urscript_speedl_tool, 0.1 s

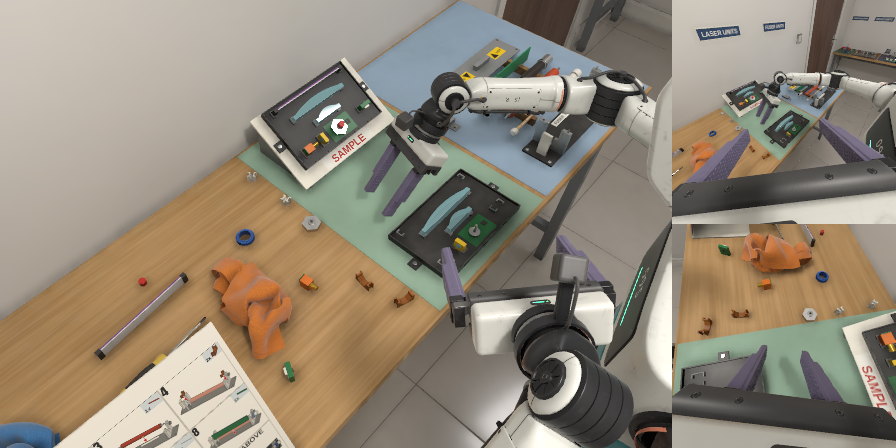R 75 888 727, -46 85 -25, -46 1 89, 62. L 197 573 378, 4 50 87, 99 -13 3, 128. Base. Camera 963, -1 80 60, 100 2 0

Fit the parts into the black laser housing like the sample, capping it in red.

speedl(in_tool([0.175, 0.075, 0.105, -0.29, -0.07, 0.43]), a=5) # right
rq_move(132) # right
speedl(in_tool([0.000, 0.000, 0.000, 0.00, 0.00, 0.00]), a=5) # left
rq_move(0) # left
set_base([0.000, 0.000, 0.00])
